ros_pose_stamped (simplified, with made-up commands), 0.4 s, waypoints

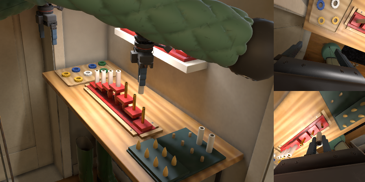R 634 -211 203, -1 0 -100, -65 -76 0, 19. L 650 357 222, -1 0 -100, -17 -99 0, 110. Base. Camera -169 -800 684, 71 53 -47, 62 -78 5
right_pose: {position: {x: 0.6341, y: -0.2114, z: 0.2029}, orientation: {x: 0.939, y: -0.345, z: -0.005, w: 0.000}}
right_gripper: {position: 0.0192}
left_pose: {position: {x: 0.6500, y: 0.3573, z: 0.2223}, orientation: {x: -0.996, y: 0.085, z: 0.003, w: 0.001}}
left_gripper: {position: 0.1100}
base: {forward: 0.0000, left: 0.0000, turn_left: 0.000}

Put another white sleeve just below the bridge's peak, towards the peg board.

right_pose: {position: {x: 0.6681, y: -0.1089, z: 0.2073}, orientation: {x: 0.940, y: -0.341, z: -0.001, w: -0.001}}
right_gripper: {position: 0.0171}
left_pose: {position: {x: 0.6500, y: 0.3587, z: 0.2216}, orientation: {x: -0.996, y: 0.085, z: 0.003, w: 0.000}}
base: {forward: -0.0001, left: -0.0001, turn_left: 0.000}
